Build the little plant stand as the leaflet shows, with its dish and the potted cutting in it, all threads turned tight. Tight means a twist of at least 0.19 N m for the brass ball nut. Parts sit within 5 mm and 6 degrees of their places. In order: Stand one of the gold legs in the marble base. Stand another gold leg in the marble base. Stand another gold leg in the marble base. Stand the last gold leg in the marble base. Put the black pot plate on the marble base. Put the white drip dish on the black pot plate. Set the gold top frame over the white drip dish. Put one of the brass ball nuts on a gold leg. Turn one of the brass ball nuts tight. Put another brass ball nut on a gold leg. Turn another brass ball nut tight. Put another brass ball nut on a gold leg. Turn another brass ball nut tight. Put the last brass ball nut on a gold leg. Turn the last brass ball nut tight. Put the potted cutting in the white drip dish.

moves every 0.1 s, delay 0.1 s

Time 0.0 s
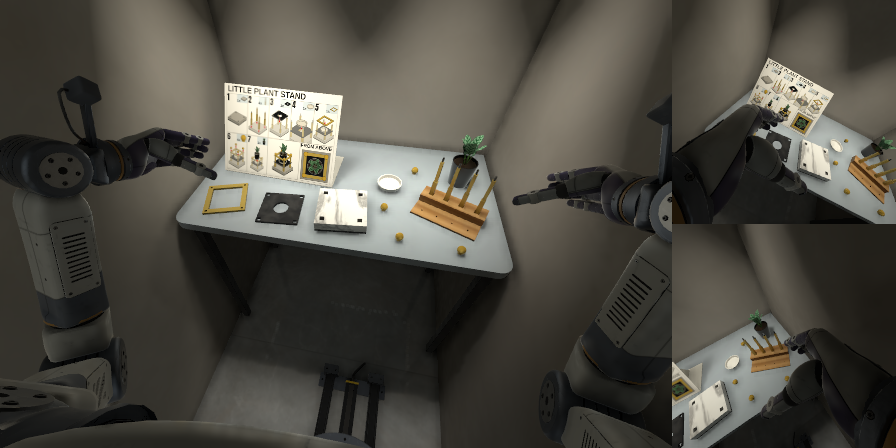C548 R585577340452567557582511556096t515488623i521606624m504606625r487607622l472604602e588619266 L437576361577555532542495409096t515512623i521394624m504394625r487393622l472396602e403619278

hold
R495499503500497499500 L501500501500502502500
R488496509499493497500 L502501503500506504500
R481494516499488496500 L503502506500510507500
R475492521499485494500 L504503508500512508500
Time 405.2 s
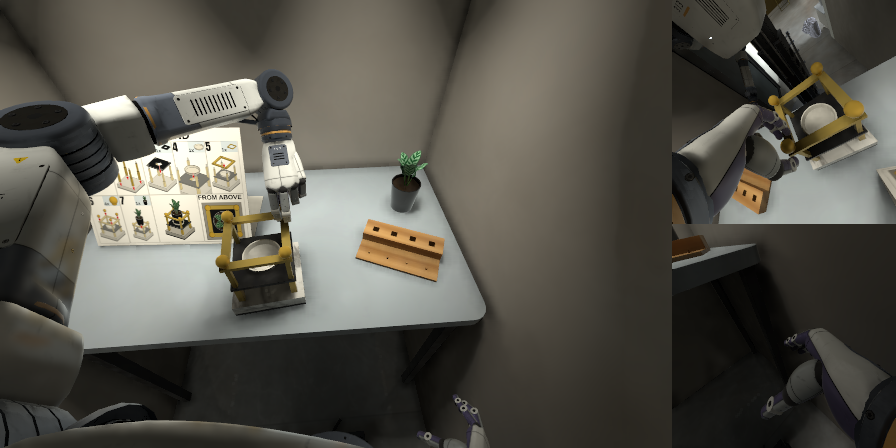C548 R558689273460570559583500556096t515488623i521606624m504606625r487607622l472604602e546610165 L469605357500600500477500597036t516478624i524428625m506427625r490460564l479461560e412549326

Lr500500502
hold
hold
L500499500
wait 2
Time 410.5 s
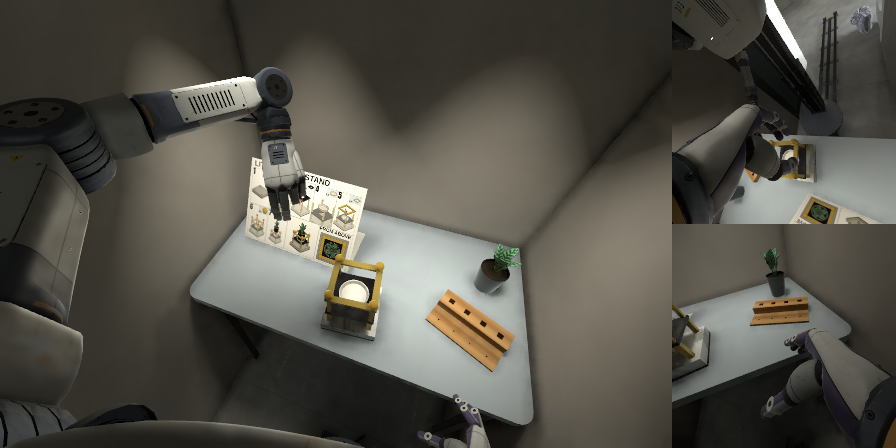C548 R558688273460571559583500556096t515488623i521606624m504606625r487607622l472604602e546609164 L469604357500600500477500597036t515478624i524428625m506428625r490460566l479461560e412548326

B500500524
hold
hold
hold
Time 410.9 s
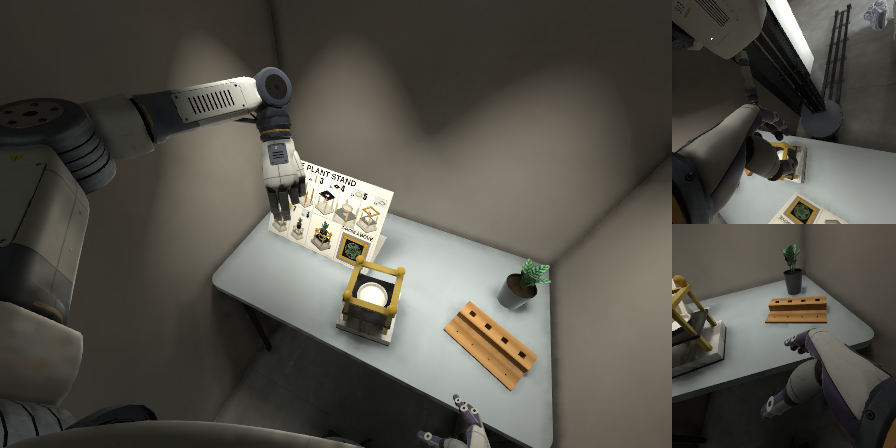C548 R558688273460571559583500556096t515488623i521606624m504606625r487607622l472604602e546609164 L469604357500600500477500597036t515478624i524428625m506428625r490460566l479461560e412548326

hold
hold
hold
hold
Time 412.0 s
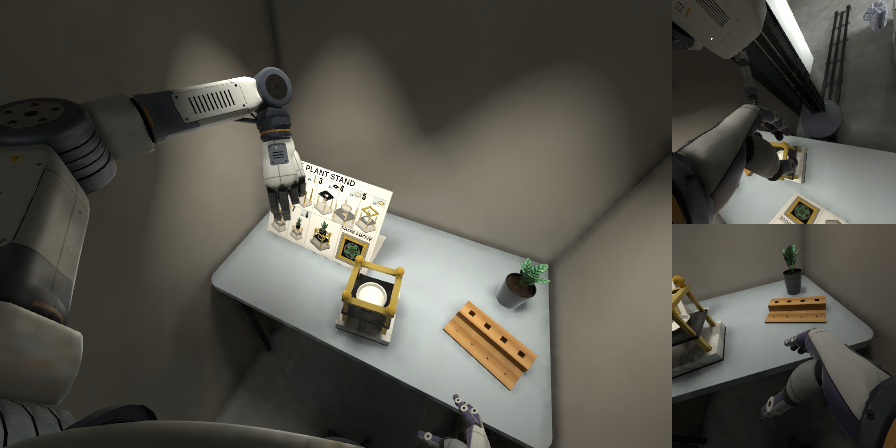C548 R558688273460570559583500556096t515488623i521606624m504606625r487607622l472604602e546609164 L469604357500600500477500597036t515478624i524428625m506428625r490460566l479461560e412548326

Rm502500500r502439474l505451500
Ri502500500r502446453l507438474
Rr504471452l505458454
Rr502495473
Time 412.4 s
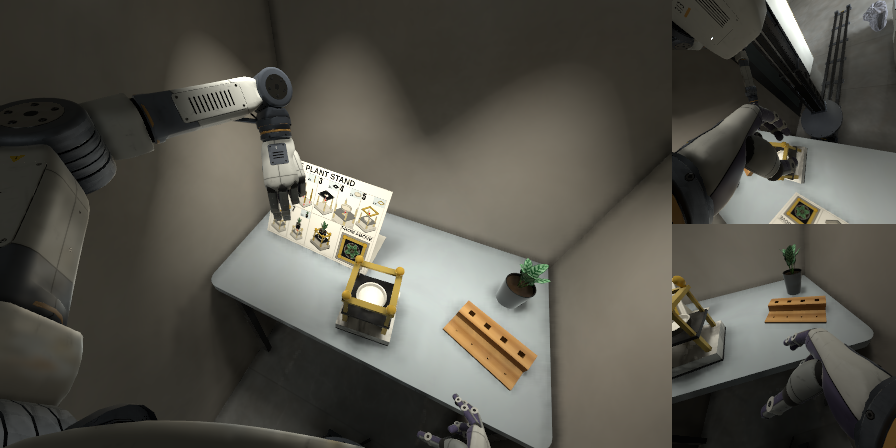C548 R558688273460570559583500556096t515488623i523606624m506606625r489546596l475553601e546609164 L469604357500600500477500597036t515478624i524428625m506428625r490460566l479461560e412548326

Rr500499489l501500481
Rr500500495l501501493
R501496500500502500500
R504488500500506500500
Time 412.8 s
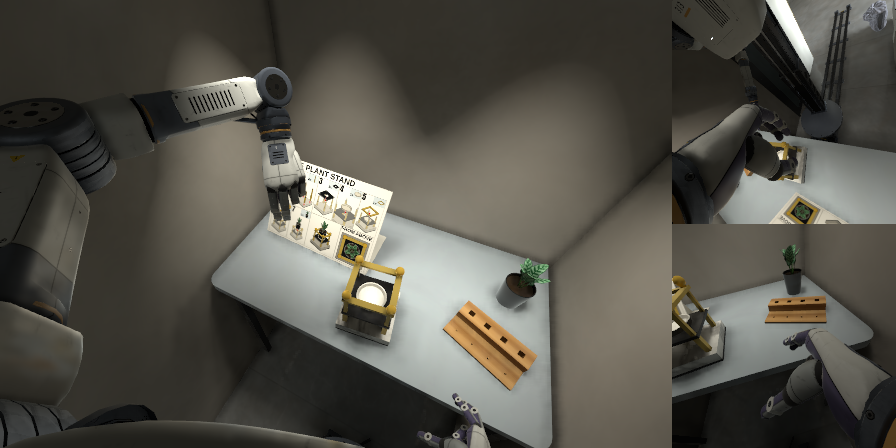C548 R558688273460570559583500556096t515488623i524605624m506606625r490540567l479539561e546609164 L469604357500600500477500597036t515478624i524428625m506428625r490460566l479461560e412548326

R508480504499511500500
R511475512499515499500
R513472521499518499500e495506507
R516472529499519499500e510515512
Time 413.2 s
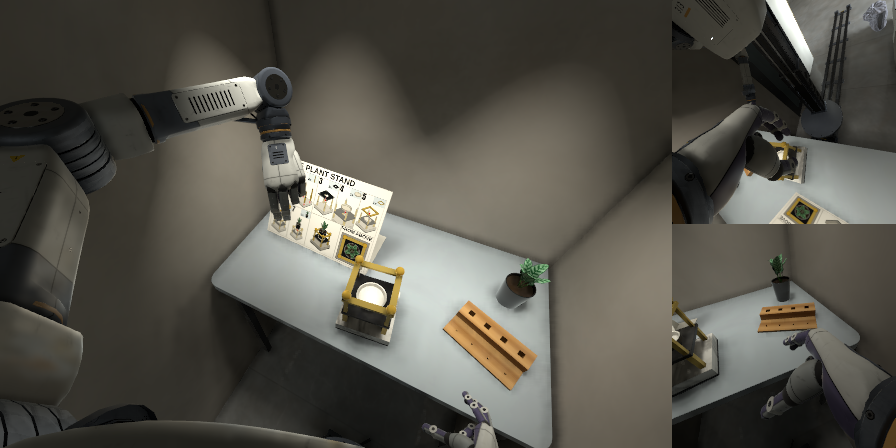C548 R562681276469571563590500543096t515488623i524605624m506606625r490540566l479539560e542608164 L469604357500600500477500597036t515478624i523428625m506428625r490460566l479461560e412548326

R519473533499519500500e520523519
R521474534499519500500e522528527
R522474534498519500500e523531535
R523475535498519500500e524532543
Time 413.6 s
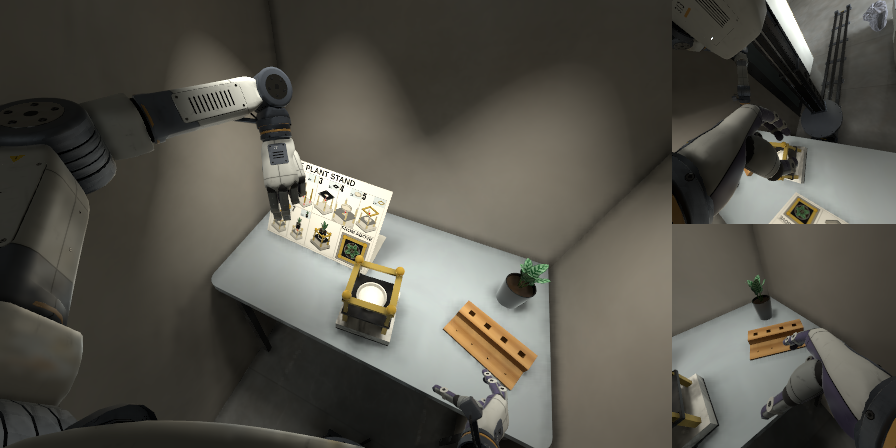C548 R570669289488572568599500517096t515488623i524605624m506606625r490540566l479539560e548616171 L469604357500600500477500597036t515478624i524428625m506428625r490460566l479461560e412548326

R523477535498519500500e524531550
R525477536498519500500e525529556
R526478535498519500500e526525561
R527478535498519500500e528519566
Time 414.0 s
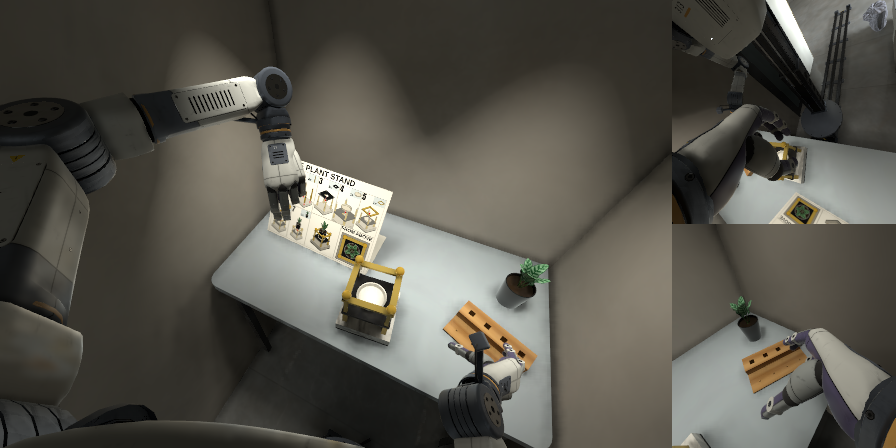C548 R581659304507574567599501489096t515488623i524605624m506606625r490540566l479539560e559629191 L469604357500600500477500597036t515478624i524428625m506428625r490460566l479461560e412548326

R527479535498519500500e521513566
R528480534499519500500e506509565
R528480534499519500500e495505565
R527480533498519501500e493500564
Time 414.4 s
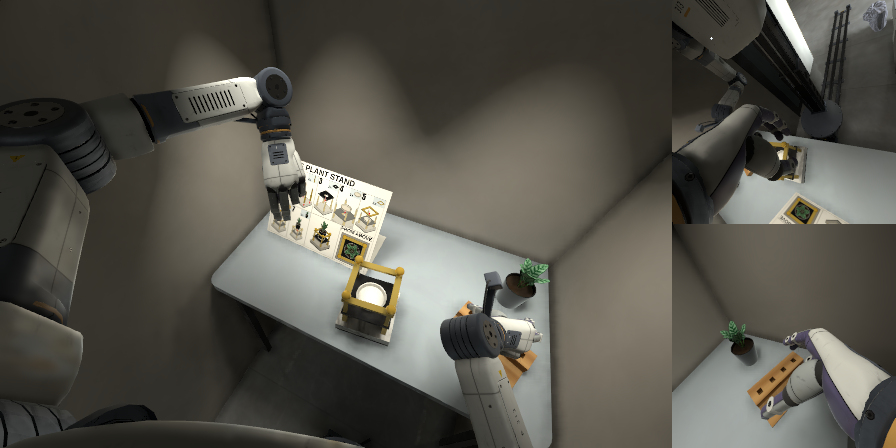C548 R593650318526575561592500461096t515488623i524605624m506606625r490540566l479539560e566636219 L469604357500600500477500597036t515478624i524428625m506428625r490460566l479461560e412548326

R528480533498519501500e496494565
R528482532499519500500e499490562
R528484531499519500500e501485559
R528485530499519501500
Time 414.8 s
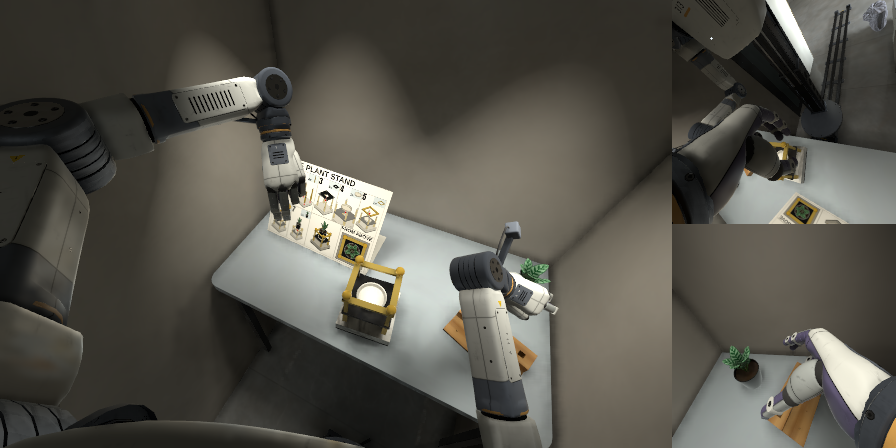C548 R607641334542576549576500434096t515488623i524605624m506606625r490540566l479539560e565632252 L469604357500600500477500597036t515478624i524428625m506428625r490460566l479461560e412548326

R527486529499519501500
R526488527499519501500
R524490525500519501500
R520494521500518501500
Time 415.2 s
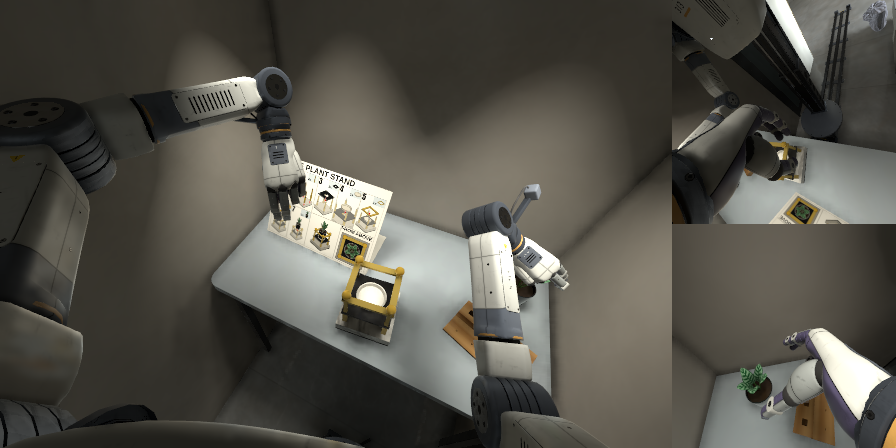C548 R618636344552578536557500418096t515488623i524605624m506606625r490540566l479539560e566623270 L469604357500600500477500597036t515478624i524428625m506428625r490460566l479461560e412548326

R516497516499516501500
R509501509499512501500
R504502504500508501500
hold
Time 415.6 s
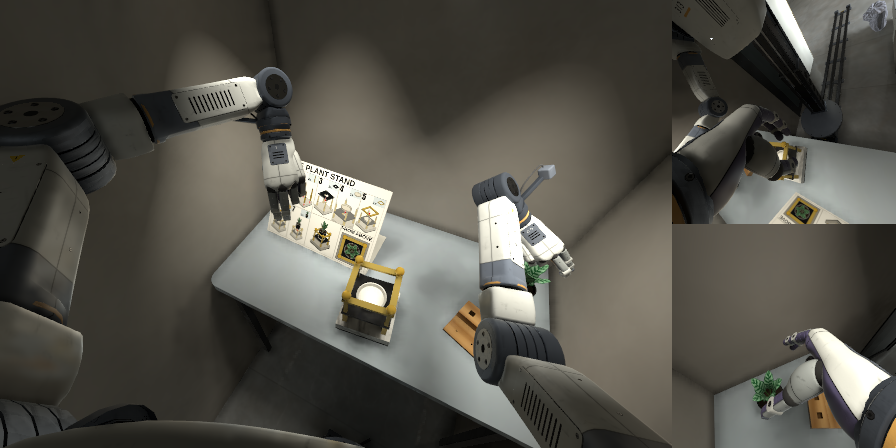C548 R625635350558579522536500407096t515488623i524605624m506606625r490540566l479539560e567611285 L469604357500600500477500597036t515478624i524428625m506428625r490460566l479461560e412548325

R500500500500501500500
hold
hold
R500502500 L500502500
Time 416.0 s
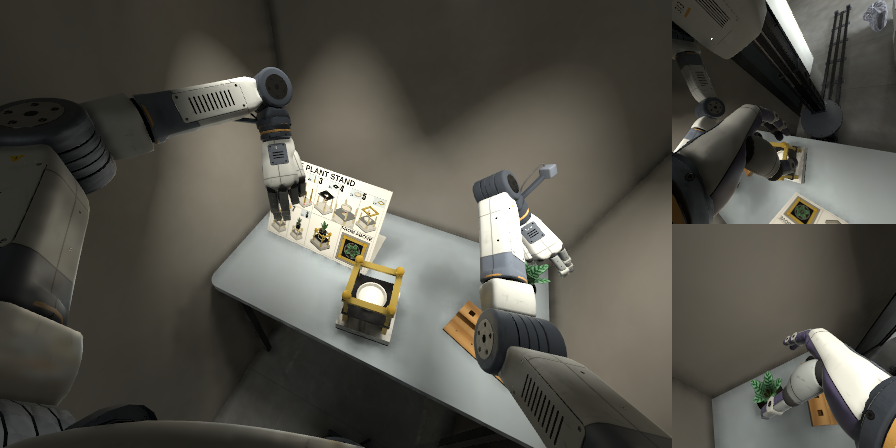C548 R625635351558579520533500405096t515488623i524605624m506606625r490540566l479539560e568609287 L469604357500600500477500597036t515478624i524428625m506428625r490460566l479461560e412548326

R500506500e502506499 L500506500e500506500
R500512500e502513499 L500512500e500512500
R500518500e501520499 L500518500e500518500
R500523500e500522500 L500523501e500522500
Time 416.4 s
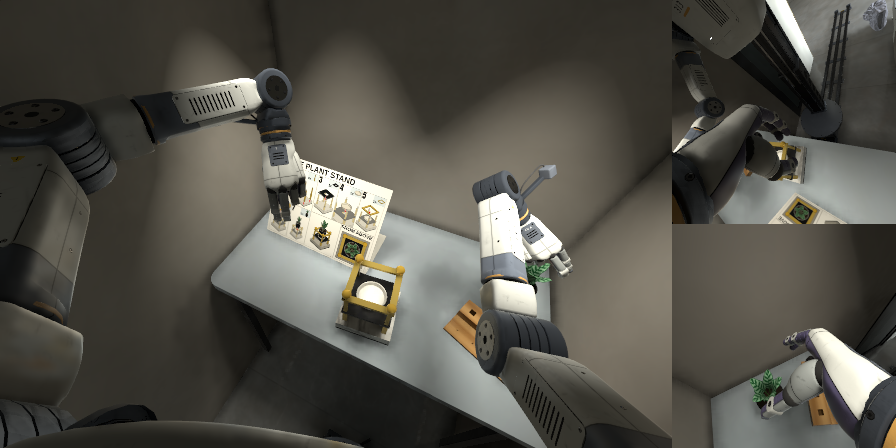C548 R625635351558579520533500406096t515488623i524605624m506606625r490540566l479539560e568611287 L469604357500600500477500597036t515478624i524428625m506428625r490460566l479461560e412549326

R500528500e499523499 L500528501e500526500
R500526500e499522499 L500526500e500524500
R500522500e500521500 L500522500e500521500
R500520500e500520500 L500519500e500520500
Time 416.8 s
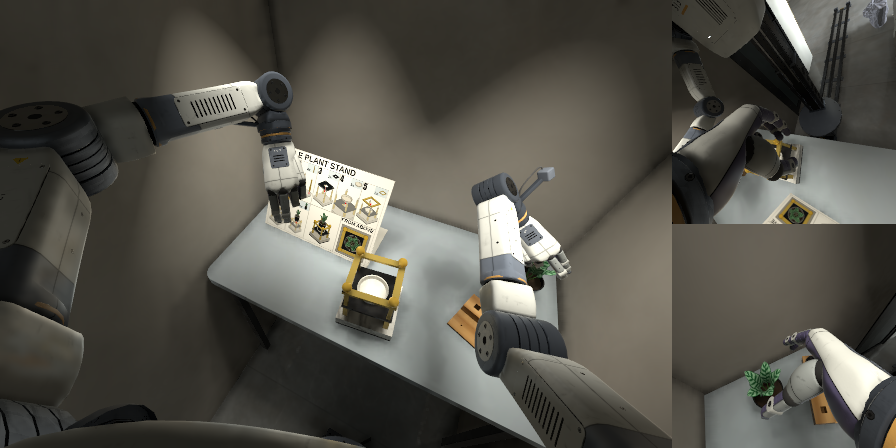C548 R625637350558579520533500406096t515488623i524605624m506606625r490540566l479539560e568611286 L469606357500600500477500597036t515478624i524428625m506428625r490460566l479461560e412550326

R500520500e500520500 L500520499e500521500
R500521500e500521500 L500521499e500521500
R500521500e500521500 L500521500e500521500
R500520500e500521500 L500520501e500520500
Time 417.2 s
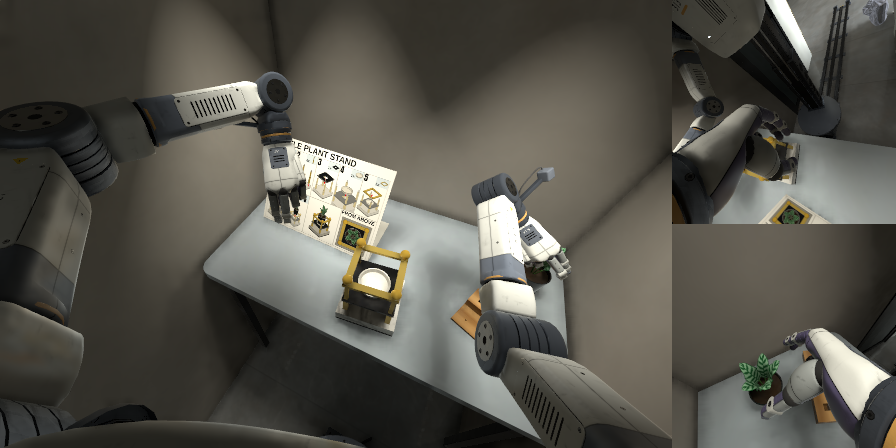C548 R625637351558579520533500406096t515488623i524605624m506606625r490540566l479539560e568610287 L469606357500600500477500597036t515478624i524428625m506428625r490460566l479461560e412549326

R500520500e500521500 L500520500e500521500
R500520500e500521500 L500520500e500521500
R500520500e500521500 L500520500e500521500
R500519500e500521500 L500520500e500520500
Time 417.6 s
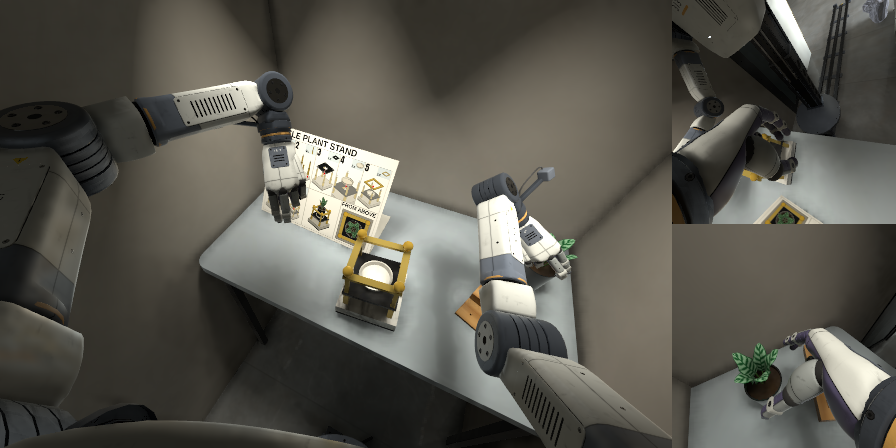C548 R625637351558579520533500406096t515488623i524605624m506606625r490540566l479539560e568611287 L469606357500600500477500597036t515478624i524428625m506428625r490460566l479461560e412550326

R500516500e500521500 L500516500e500518500
R500510500e501515500 L500509500e500512500
hold
L500500500
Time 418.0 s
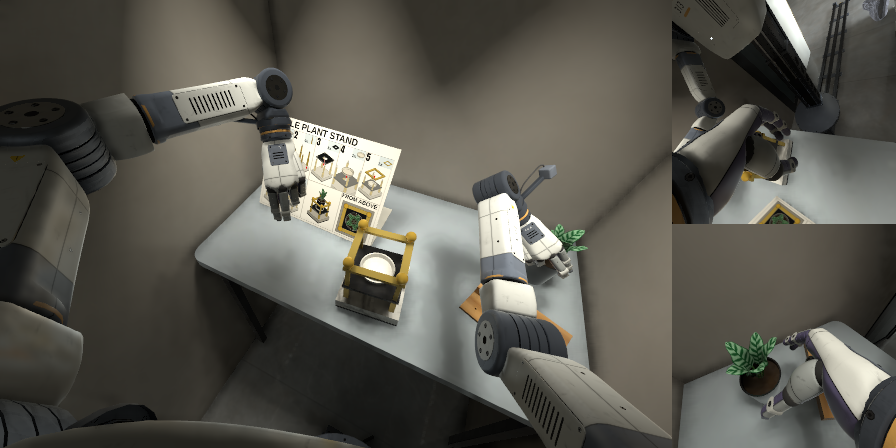C548 R625635350558579520533500406096t515488623i524605624m506606625r490540566l479539560e568610287 L469604357500600500477500597036t515478624i524428625m506428625r490460566l479461560e412548325

hold
hold
hold
R507509503
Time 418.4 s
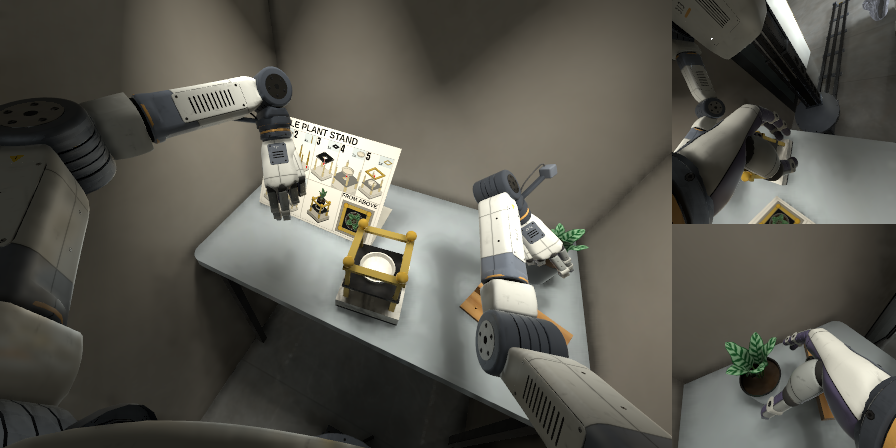C548 R625635351558579520533500406096t515488623i524605624m506606625r490540566l479539560e568610287 L469604357500600500477500597036t515478624i524428625m506428625r490460566l479461560e412548326

R514518505
R516521505
R515520505
R513518504
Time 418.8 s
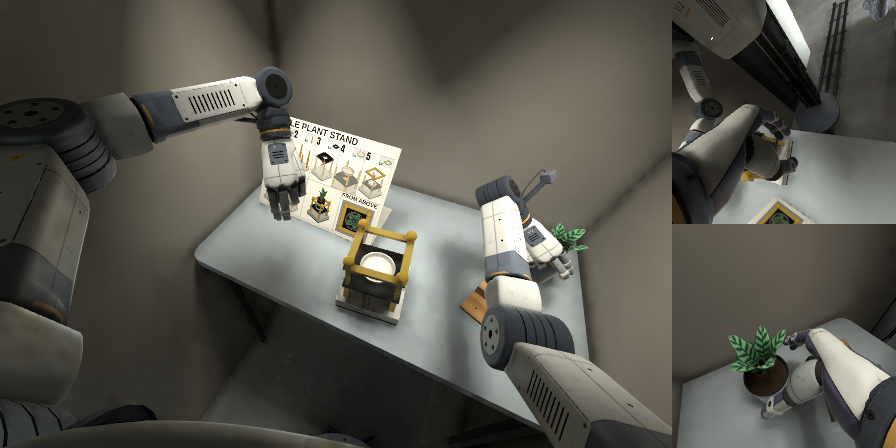C548 R630642352558579520533500405096t515488623i524605624m506606625r490540566l479539560e571606289 L469604357500600500477500597036t515478624i524428625m506428625r490460566l479461560e412548326

R510514503
R506508502
hold
hold
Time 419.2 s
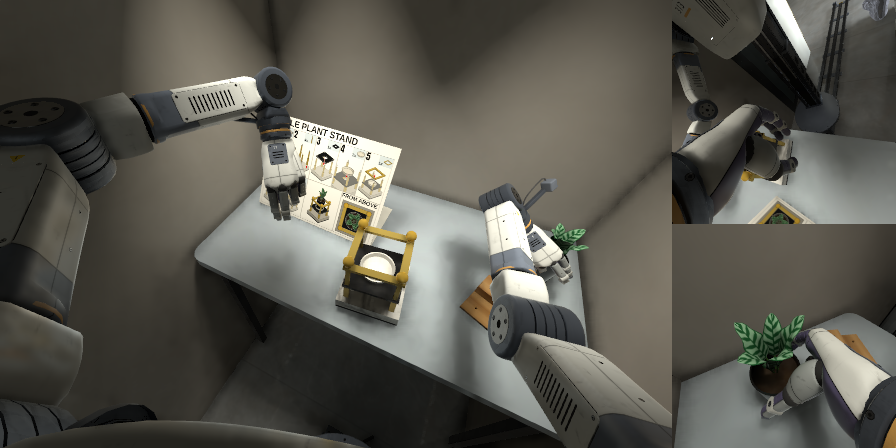C548 R634647353558579520533500406096t515488623i524605624m506606625r490540566l479539560e573604290 L469604357500600500477500597036t515478624i524428625m506428625r490460566l479461560e412548326

hold
Rt500505501i500492501m500495500
hold
Rt500505501i500493500m500495500
Rt500506500i500495500m500495500
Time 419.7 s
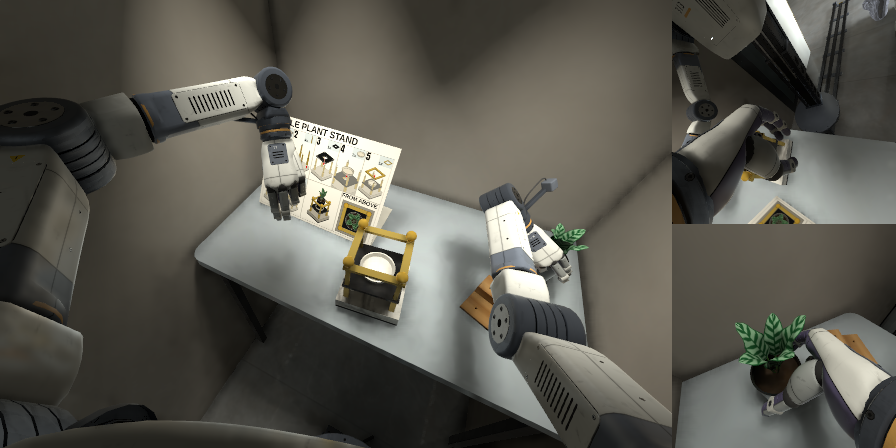C548 R634647354558579520533500406094t515492624i524598625m506602625r490540566l479539560e573604291 L469604357500600500477500597036t515478624i524428625m506428625r490460566l479461560e412548326

Rt500506500i500495500m500495500
Rt500505500i500494500m500495500
Rt500506500i500499500m500495500
Rt500503500m500495500
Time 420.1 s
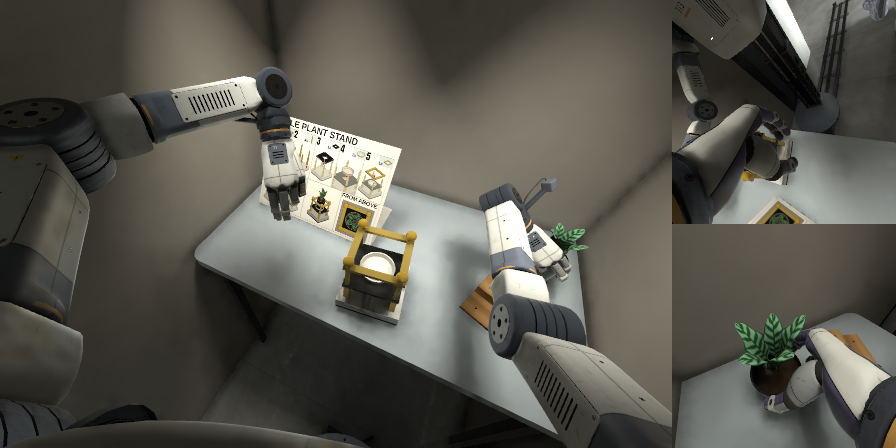C548 R634647354558579520533500406081t515499624i524593625m506596625r490540566l479539560e573604291 L469604357500600500477500597036t515478624i524428625m506428625r490460566l479461560e412548326

Rt500501500m500495500
Rm501495500
Rm501495500
Rt500507501i500497501m500499500
R500500500t500516501i499492501m500495500r500501498l500500498
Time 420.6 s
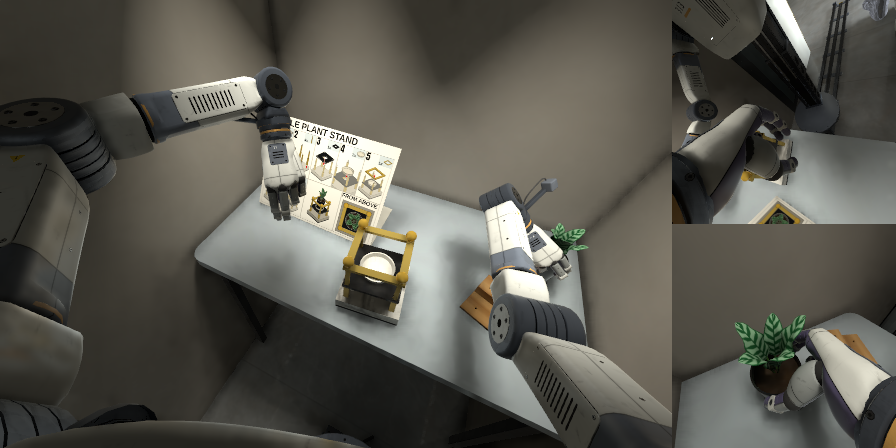C548 R634647354558579520533500406077t515500624i524593626m506590625r490540566l479539560e573604291 L469604357500600500477500597036t515478624i524428625m506428625r490460566l479461560e412548326

Rt501524500i499489501m500491499r500500497
Rt501525499i499488500m500489499r500500497l501500497
Rr500500497
Rr500500497l501500498
Rr500500497l500500498
Rr500500497l500500498
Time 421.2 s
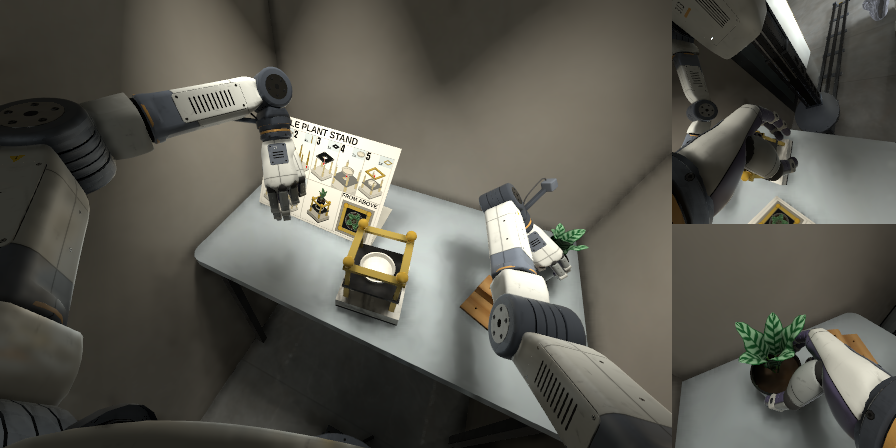C548 R634647354558579520533500406075t515502624i524593625m506590625r490540561l479539556e573604290 L469604357500600500477500597036t515478624i524428625m506428625r490460566l479461560e412548326

Rl501499502
Rl501499502
hold
Rl502499502
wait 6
R500490500
R500482500
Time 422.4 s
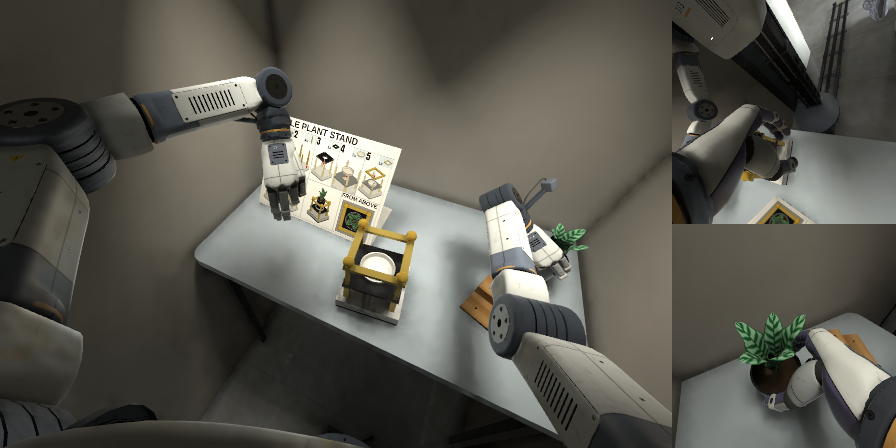C548 R634647353558579520533500406075t515502624i524593625m506590625r490540559l481538558e573604290 L469604357500600500477500597036t515478624i524428625m506428625r490460566l479461560e412548326

R500484500
R499492500
R499497500
hold
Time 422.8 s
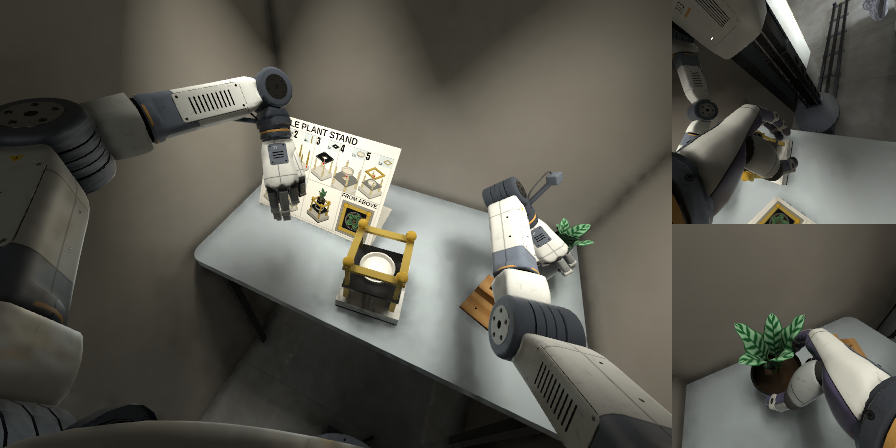C548 R634642353558579520533500406075t514502624i524593625m506590625r490540559l481538558e573604290 L469604357500600500477500597036t515478624i524428625m506428625r490460566l479461560e412548326

R500498500
R498490499501495499500
R495481498501490499500
R489474496500486499500
